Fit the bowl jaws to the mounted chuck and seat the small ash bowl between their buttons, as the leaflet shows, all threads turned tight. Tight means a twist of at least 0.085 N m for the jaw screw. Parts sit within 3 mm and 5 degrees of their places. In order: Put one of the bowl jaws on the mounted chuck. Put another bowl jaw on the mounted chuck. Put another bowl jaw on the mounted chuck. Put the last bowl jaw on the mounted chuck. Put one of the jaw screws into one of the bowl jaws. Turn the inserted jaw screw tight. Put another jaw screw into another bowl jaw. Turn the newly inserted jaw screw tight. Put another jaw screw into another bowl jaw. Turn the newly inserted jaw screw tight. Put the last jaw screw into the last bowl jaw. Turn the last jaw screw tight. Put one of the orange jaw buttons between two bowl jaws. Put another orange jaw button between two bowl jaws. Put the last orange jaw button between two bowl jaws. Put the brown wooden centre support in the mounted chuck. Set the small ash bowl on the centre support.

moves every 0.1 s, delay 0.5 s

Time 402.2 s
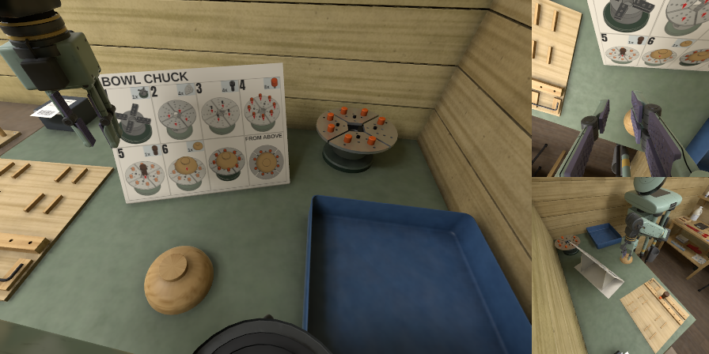C545 R421557335501600500598499522031e414538256 E498545

R440521487500504501500
R439524489500504501500
R441527492501504501500
R442530494501504501500
R446533496500504502500
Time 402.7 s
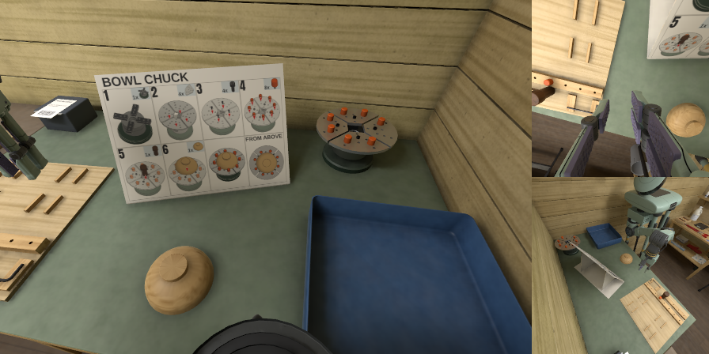C545 R388566325501600500599499514031e413539245 E498545

R453535499500504502500
R464536502
R475533505500502502500
R486525505
R494517504
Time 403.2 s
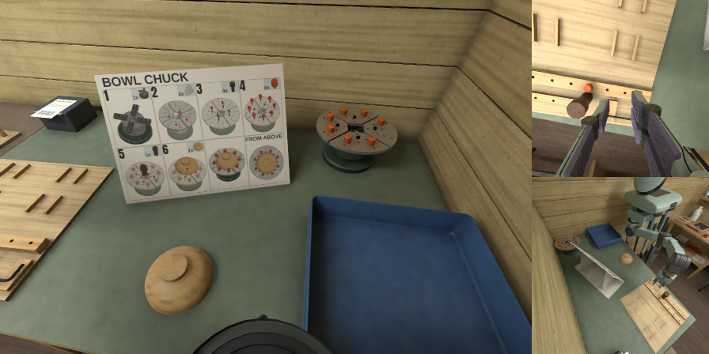C545 R356581319502600500600498506031e410547251 E498545

R498510504
hold
R500501501500500500500
hold
hold
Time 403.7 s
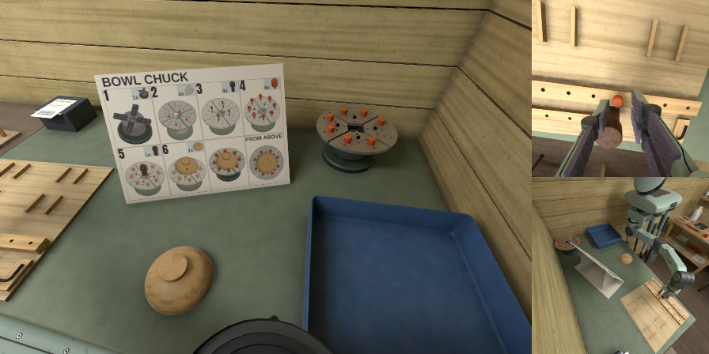C545 R342597319500600500600500502031e409555263 E498545

hold
hold
hold
R501500500
hold
hold
